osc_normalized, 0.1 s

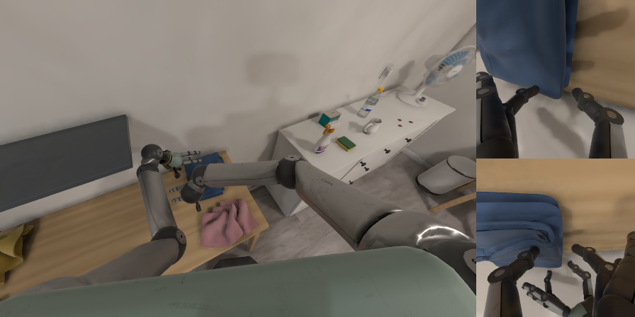R 516 171 69, 54 19 -82, -34 94 0, 50, tips 0 -35 145, 23 102 129, 0 33 147, -23 99 133. L 645 225 75, 35 -27 -90, -23 90 -36, 51, tips 0 35 145, 23 -98 133, 0 -33 147, -23 -102 129. Base. Head -6 52. Camera 130 -7 768, 61 -7 -79, -10 -99 0

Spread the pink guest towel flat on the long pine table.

[0.000, -0.008, 0.012, 0.000, 0.000, 0.000, 0.20, 0.000, 0.000, 0.000, 0.000, 0.000, 0.000, 0.000, 0.000, 0.000, 0.000, 0.000, 0.000, -0.001, -0.007, 0.012, 0.006, 0.000, 0.000, 0.20, 0.000, 0.000, 0.000, 0.000, 0.000, 0.000, 0.000, 0.000, 0.000, 0.000, 0.000, 0.000, 0.000, 0.000, 0.000, 0.000, 0.000]
